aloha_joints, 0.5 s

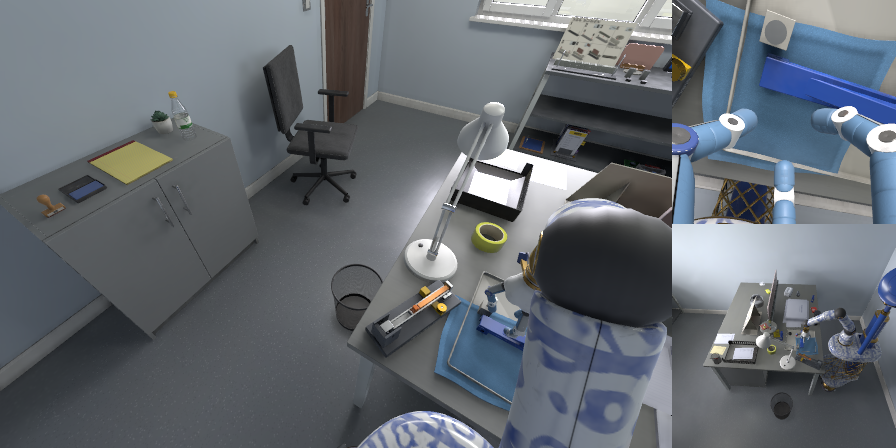R joints -30 30 -35 110 21 48 89, 488 12 126, -2 -2 -100, -26 -97 2, 49, tips 0 -32 147, 28 16 146, -28 16 146. Torso joints 478. Base. Head 31 46. Camera 9 193 764, 59 36 -72, 52 -85 0
[-0.520, 0.530, -0.605, 1.914, 0.374, 0.834, 1.550, 0.34, 0.000, -0.032, 0.147, 0.028, 0.016, 0.146, -0.028, 0.016, 0.146, 0.478, 0.000, 0.000, 0.000, 0.550, 0.799]

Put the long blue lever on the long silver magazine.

[-0.532, 0.564, -0.711, 1.911, 0.458, 0.851, 1.867, 0.34, 0.000, -0.033, 0.147, 0.028, 0.016, 0.146, -0.028, 0.016, 0.146, 0.478, 0.000, 0.000, 0.000, 0.549, 0.799]
